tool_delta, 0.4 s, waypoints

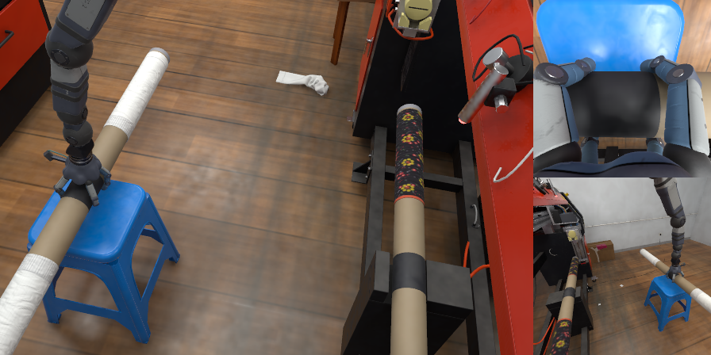R -477 1101 873, -17 98 4, 82 12 56, 94, tips 0 -59 146, 49 -5 146, -8 51 146, -50 10 146. Base. Camera 1658, 4 76 65, 100 -5 0

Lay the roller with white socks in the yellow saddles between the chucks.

R505495458500499500485t499525497i465527486m522461487r540469484 B500500500
